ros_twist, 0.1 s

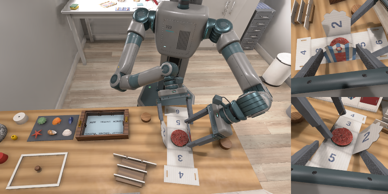R 644 109 28, 69 36 -63, 46 -89 0, 128. L 696 163 66, 12 -57 -81, -98 -20 0, 101. Base. Camera 1070 66 667, -64 -17 -75, -28 96 2

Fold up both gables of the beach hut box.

right_twist: {linear: {x: 0.091, y: 0.034, z: -0.016}, angular: {x: -0.01, y: 0.04, z: -0.52}}
right_gripper: {position: 0.128}
left_twist: {linear: {x: 0.000, y: 0.000, z: 0.000}, angular: {x: 0.00, y: 0.00, z: 0.00}}
left_gripper: {position: 0.092}
cmd_vel: {linear: {x: 0.000, y: 0.000}, angular: {z: 0.00}}
